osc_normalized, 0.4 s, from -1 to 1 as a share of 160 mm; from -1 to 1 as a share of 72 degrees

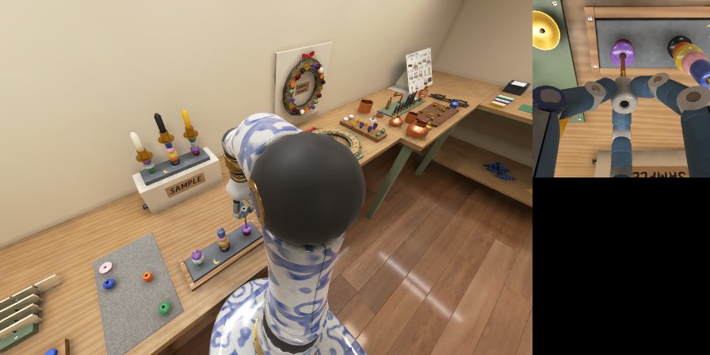R 367 -86 158, 1 0 -100, 50 87 1, 16, tips 0 -13 145, 15 9 146, -15 9 145. Base. Camera 6 101 683, 58 -43 -69, -60 -80 0

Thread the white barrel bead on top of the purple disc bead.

[-0.001, -0.002, -0.233, 0.000, 0.000, 0.000, 0.67, 0.000, 0.000, 0.000, 0.000, 0.000, 0.000, 0.000, 0.000, 0.000, 0.000, 0.000, 0.000]
